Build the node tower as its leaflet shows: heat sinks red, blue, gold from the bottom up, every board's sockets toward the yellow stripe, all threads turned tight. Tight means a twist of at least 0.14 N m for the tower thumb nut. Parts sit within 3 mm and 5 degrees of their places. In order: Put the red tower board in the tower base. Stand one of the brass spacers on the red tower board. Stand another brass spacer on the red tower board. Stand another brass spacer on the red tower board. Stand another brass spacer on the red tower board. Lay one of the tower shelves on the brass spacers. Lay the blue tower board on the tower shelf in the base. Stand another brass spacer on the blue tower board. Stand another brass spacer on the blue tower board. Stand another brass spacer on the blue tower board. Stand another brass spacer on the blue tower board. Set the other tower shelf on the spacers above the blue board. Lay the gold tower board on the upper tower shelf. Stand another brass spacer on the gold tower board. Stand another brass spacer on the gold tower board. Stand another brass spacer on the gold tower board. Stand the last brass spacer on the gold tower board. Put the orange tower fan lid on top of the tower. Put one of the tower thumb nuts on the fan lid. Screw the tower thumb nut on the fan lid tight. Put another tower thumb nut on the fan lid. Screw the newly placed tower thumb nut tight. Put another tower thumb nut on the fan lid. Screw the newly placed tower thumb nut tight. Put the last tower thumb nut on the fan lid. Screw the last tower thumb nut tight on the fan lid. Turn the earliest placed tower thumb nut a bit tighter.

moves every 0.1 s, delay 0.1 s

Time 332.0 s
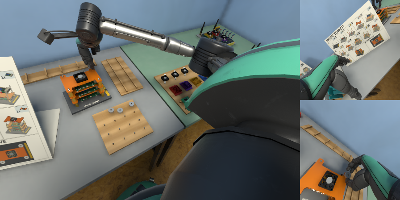C551 R450588361500600501440499580022t512529624i524566625m506566625r490542556l478542551e547554337 L376566221500600500530500405096t515512623i521394624m504394625r487393622l472396602e428510128 E454546

R501504501500472501500t502497501i500502501m500502501r500499504l500498504
R501501501500489501500t502499501r500500503
Rr500500502l501498503
Rr500500502l501499503
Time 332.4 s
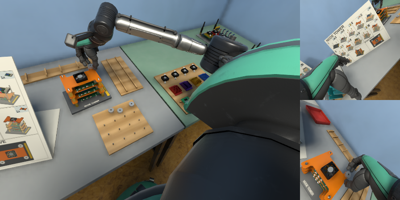C551 R450590361499600501417498556029t514525624i524568626m506569626r490540561l478539555e556552336 L376566221500600500530500404096t515512623i521394624m504394625r487393622l472396602e428510128 E454546

Rt501503500i500497500m500498500r500500504l501500504
R500501500t500506500i500494500m500492500
R499502500t500506500i500494500m500494500
Rt500505500i500494500m500494500
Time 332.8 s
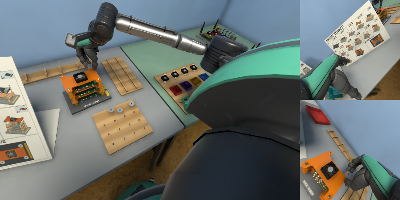C551 R450590361498600501417498556021t515528625i524564626m506564626r490540565l479539559e556552336 L376566221500600500530500404096t515512623i521394624m504394625r487393622l472396602e428510128 E454546

R500501500t500505500i500495500m500495500
R500502500t501509497i499495498m500496498l500500499
R500502500500502500500t502520493i498490496m499492495r500500497l500500498
R500502500500510500500t503524490i498489495m499490494l501500497
